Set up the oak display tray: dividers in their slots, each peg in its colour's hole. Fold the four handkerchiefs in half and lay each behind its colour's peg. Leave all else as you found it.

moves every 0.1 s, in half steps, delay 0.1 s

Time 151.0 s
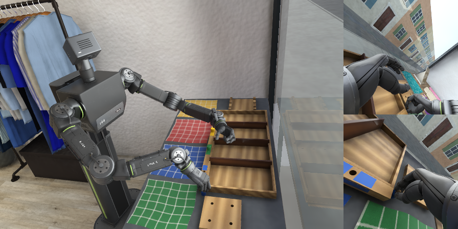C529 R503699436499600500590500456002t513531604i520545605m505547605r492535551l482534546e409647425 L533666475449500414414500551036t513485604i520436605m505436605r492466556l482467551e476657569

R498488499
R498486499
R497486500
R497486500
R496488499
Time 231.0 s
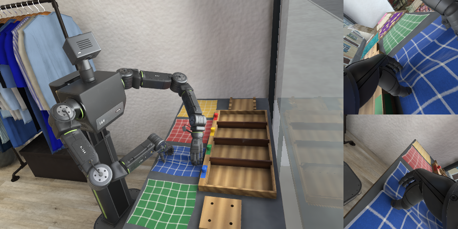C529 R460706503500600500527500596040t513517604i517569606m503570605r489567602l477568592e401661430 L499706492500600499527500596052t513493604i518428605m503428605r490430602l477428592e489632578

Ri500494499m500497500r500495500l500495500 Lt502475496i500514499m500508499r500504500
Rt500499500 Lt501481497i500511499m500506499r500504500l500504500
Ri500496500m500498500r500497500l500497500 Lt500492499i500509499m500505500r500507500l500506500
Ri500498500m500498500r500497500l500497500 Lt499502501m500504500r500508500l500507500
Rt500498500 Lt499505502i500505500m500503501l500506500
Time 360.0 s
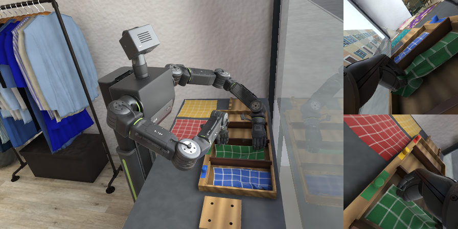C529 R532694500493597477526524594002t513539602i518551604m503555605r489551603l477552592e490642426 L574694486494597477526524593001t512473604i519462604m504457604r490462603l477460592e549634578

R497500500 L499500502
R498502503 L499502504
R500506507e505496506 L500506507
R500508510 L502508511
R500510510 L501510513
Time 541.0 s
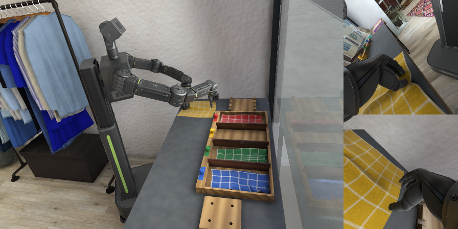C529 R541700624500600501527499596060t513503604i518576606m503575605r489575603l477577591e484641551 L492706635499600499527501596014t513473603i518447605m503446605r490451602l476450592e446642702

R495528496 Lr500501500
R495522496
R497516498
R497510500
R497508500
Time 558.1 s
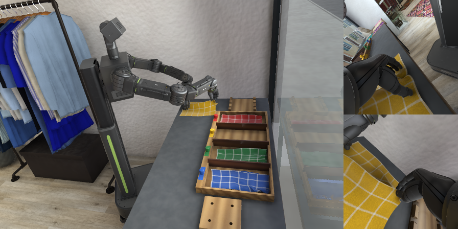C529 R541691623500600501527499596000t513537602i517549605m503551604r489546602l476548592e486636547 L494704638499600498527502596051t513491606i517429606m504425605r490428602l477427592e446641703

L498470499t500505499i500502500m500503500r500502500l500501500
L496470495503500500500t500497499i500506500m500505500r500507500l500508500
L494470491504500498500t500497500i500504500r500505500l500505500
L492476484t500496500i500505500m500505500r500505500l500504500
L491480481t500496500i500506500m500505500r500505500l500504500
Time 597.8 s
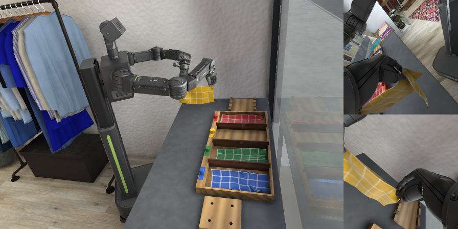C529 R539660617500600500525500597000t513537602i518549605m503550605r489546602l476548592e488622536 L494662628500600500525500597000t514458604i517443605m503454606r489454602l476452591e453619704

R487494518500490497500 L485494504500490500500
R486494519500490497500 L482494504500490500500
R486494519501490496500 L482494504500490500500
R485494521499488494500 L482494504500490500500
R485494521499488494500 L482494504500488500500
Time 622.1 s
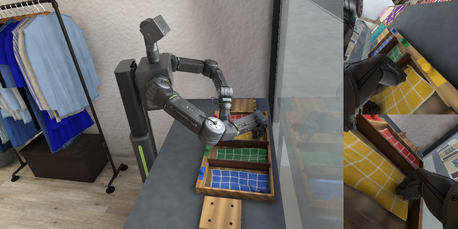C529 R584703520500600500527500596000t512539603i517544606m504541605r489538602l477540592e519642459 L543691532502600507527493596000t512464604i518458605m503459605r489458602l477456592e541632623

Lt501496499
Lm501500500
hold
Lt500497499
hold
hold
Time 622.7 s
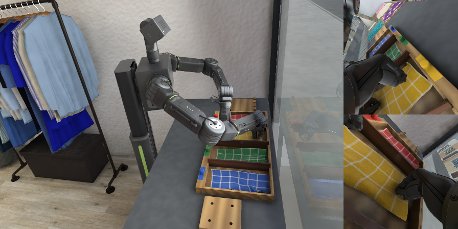C529 R584703520500600500527500596000t512539603i517544606m504541605r489538602l477540592e519642459 L544690533503599511527489596000t512465604i518458605m504459605r489458602l477456592e541631623

hold
hold
hold
Li500499500
Lt500497498
hold
hold
hold
hold
hold
hold
hold
hold
hold
hold
Li501499500
hold
hold
Li500499500
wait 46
Lt500496499
hold
Li500501499
hold
hold
hold
hold
Lt500497499i500499500
hold
hold
hold
hold
hold
hold
hold
hold
hold
hold
hold
Li500499500
hold
hold
hold
hold
Lt500498499
hold
hold
hold
hold
hold
hold
hold
hold
hold
hold
hold
hold
hold
hold
hold
hold
hold
hold
hold
hold
hold
hold
hold
hold
hold
hold
hold
hold
hold
hold
hold
Lt500497499
hold
hold
hold
hold
hold
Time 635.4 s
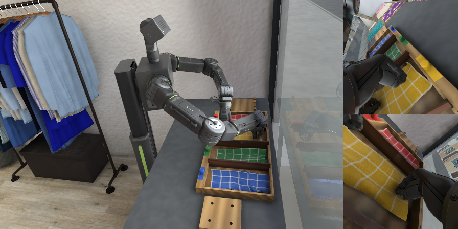C529 R584703520500600500527500596000t512539603i517544606m504541605r489538602l477540592e519642459 L544690533503599511527489596000t512465603i519459605m504459605r489458602l477456592e541631623

hold
hold
hold
Lt500497499
hold
hold
hold
hold
hold
hold
Lt500497499
Li500501499
hold
hold
hold
hold
Li500499500
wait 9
Li500499500
Lt500497499
R500502500
R502502501
R504502501
R506502499
R506502499
R506500499 Lt500498499i501498500
R503498500
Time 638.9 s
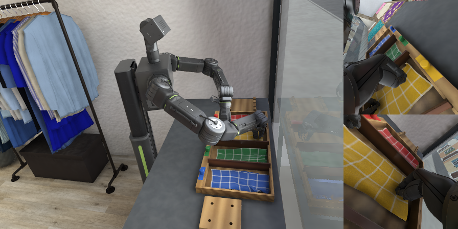C529 R585703520500600500527500596000t512539603i517544606m504541605r489538602l477540592e519642460 L544690534503599511527489596000t512465603i519459605m504459605r489458602l477456592e541631623

R500492500 L499496502
R499484502 L499490504497500500500
R496474502t502513494i500490496m500496498r500501500l499501500 L499484504l500499500
R496466502t501505498i500496498m500501499r500505500l499504500 L498480506494500501500t499502500i501495501m500497500r500497500l500497500
R496460502t501496500i500501499m499504500r500509501l499506500 L498476506494500501500t499506500i500492501m500494500r500495500l500495500
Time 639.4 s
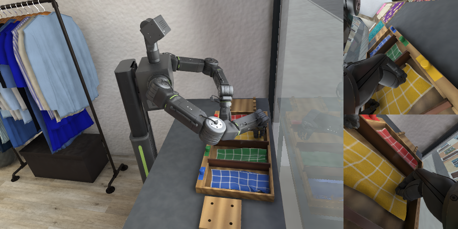C529 R585701520500600500527500596000t512539603i518544606m504541605r489538602l477540592e519641459 L544689534503599510527490596000t512465603i519459605m504459605r489457602l477456592e541630624

R496456499t500487501i500509500m499510500r499514500l499514501 L499474509494500501500t499513500i501486501m500489500r500488500l500489500
R496454499t500493501i500502500m500505500r500506500l500507500 L499472512496500502500t500506500i500492500m500495500r500495500l500495500
R494450498t500490501i500506500m500508500r501507499l500506499 L499472514496500502500t501507501i500490499m500493500r500493500l500493500
R494448498t500496500i500502499m500503500r501503500l501503499 L498470513496500502500t501503501i499495499
R494446498t500491500i500508500m500508500r500508500l500507500 L497468515494500501500t501508501i499491500m500490501r500491500l500491500
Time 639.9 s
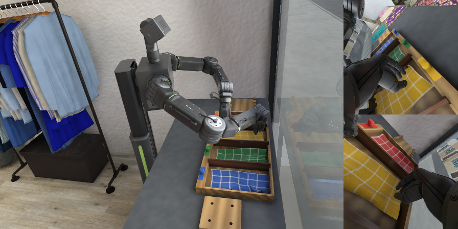C529 R585692519500600500527500596010t512528605i518550605m503551605r490551602l477552592e519637456 L544684535502600506527494596016t511476604i519446606m504448605r489447602l476446592e541629627

R494444498t500497500i500503500m500503500r500503500l500504500 L497466515t500504500i499496500m500495500r500496500l500495500
R494444498t500493500i500507500m500507500r500506500l500507500e503472490 L498466513494500501500t500508500i499493500m500492500r501492500l500492500
R492446497t500497500i500503500m500503500r500503500l500504500 L499466514t500503500i500498500m500497500r501497500l500497500
R492448497t500492500i500508500m500508500r500508500l500508500 L498466513496500502500t501506500i500494499m500493500r500493500l501493500
R492452497t500497500i500503500m500503500r500503500l500503500 L498468513496500502500t501502500i500498499m500497500r500497500l501497500
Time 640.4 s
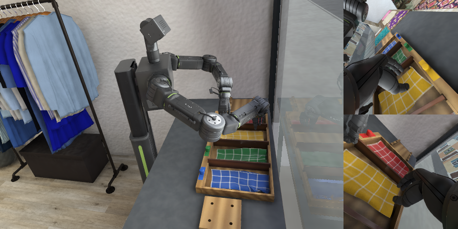C529 R584682519500600500527500596026t512520604i518558605m503559605r489559602l477561592e519632453 L544677538501600503527497596033t512484604i518438606m504438605r490438602l476436592e540626632

R492454497t500493500i500507500m500507500r500507500l500507500 L498470513t501507501i500493500m500492500r500492500l500493500
R492458497t500497500i500503500m500502500r500502500l500503500 L497472510497500500500t500503500i500497500m500497500r500497500l500497500
R494464498t500492500i500507500m500507500r500507500l500507500 L496476509497500500500t500508500i500492500m500493500r500493500l500493500
R494472498t500488500i500511500m500511500r500511500l500509499 L497482508t500511500i500489500m500489500r500489500l500492499
R496482499t500484500i500515500m500515500r500516500l500511498 L498488506t500516500i500485500m500484500r500486500l500490497
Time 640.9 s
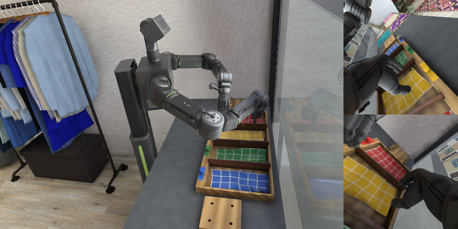C529 R583674518500600500527500596044t512511605i518568605m503568605r489568602l477570592e518629452 L544672540500600501527499596050t512492605i518429605m503429605r490429602l477426592e540625634

Rt500483499i499515500m500517500r500514500l500512496 Lt500516499i500485499m500483500r500484500l500489495
Rt501486499i500514499m500514500r500512500l500510496
Rl500507496 Ll500494497
Ri500503499r500506499l500504498
Rl500502499
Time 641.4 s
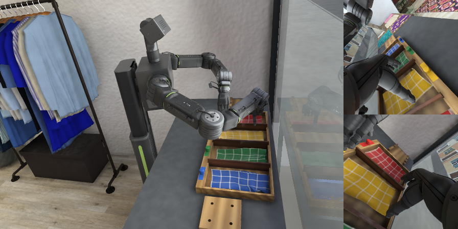C529 R582672518500600500527500596081t513490603i518588605m503589606r489588603l477586587e518629451 L544671540500600501527499596081t512510603i518411604m503410606r490410603l477413586e540624635

Rr500502500 B495500500
B485500500
B473500500
B462500500
B453500500
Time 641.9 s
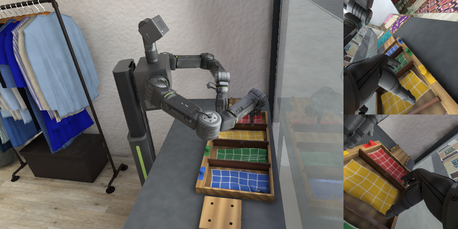C529 R575673518500600500527500596081t513490603i518587605m503589605r489590602l477588586e508628451 L537671540500600501527500596081t512510603i518411604m503410606r490410603l477412586e530624635

B445500500
B439500499
B435500499
B433500500
B433500500
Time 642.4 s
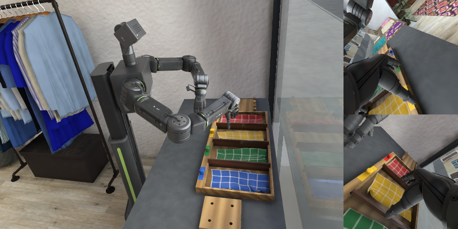C529 R543672518500600500527500596081t513490603i518587605m503589605r489590602l477588586e475629452 L504671541500600501527499596081t512510603i518411604m503410606r490410603l477412586e497624635

B436500500
B441500500
B447500500
B455500499
B465500499
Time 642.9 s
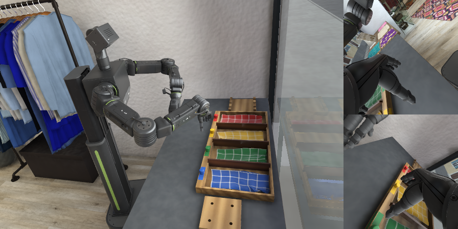C529 R509672519500600500528500596081t513490603i518587605m503589605r489590602l477588586e445629453 L470671541500600501527499596081t512510603i518411604m503410606r490410603l477412586e467624636

B476500500
B487500500
hold
hold
hold
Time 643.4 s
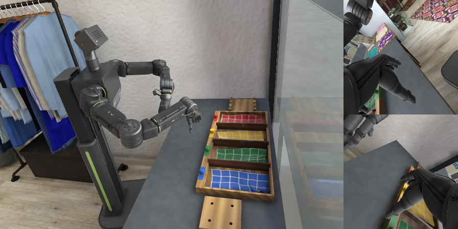C529 R502672519500600500528500596081t513490603i518587605m503589605r489590602l477588586e438629453 L464671541500600501527499596081t512510603i518411604m503410606r490410603l477412586e460624636

hold
hold
hold
hold
hold
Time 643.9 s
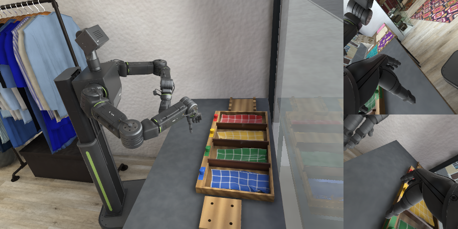C529 R502672519500600500528500596081t513490603i518587605m503589605r489590602l477588586e438629453 L464671541500600501527499596081t512510603i518411604m503410606r490410603l477412586e460624636

hold
hold
hold
hold
hold
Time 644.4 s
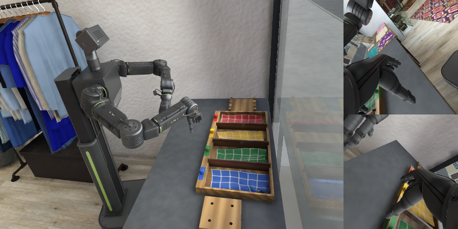C529 R502672519500600500528500596081t513490603i518587605m503589605r489590602l477588586e438629453 L464671541500600501527499596081t512510603i518411604m503410606r490410603l477412586e460624636

hold
hold
hold
hold
hold
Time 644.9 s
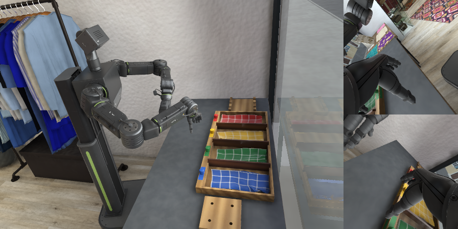C529 R502672519500600500528500596081t513490603i518587605m503589605r489590602l477588586e438629453 L464671541500600501527499596081t512510603i518411604m503410606r490410603l477412586e460624636

hold
hold
hold
hold
hold
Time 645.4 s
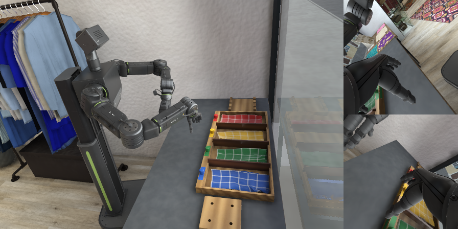C529 R502672519500600500528500596081t513490603i518587605m503589605r489590602l477588586e438629453 L464671541500600501527499596081t512510603i518411604m503410606r490410603l477412586e460624636

done
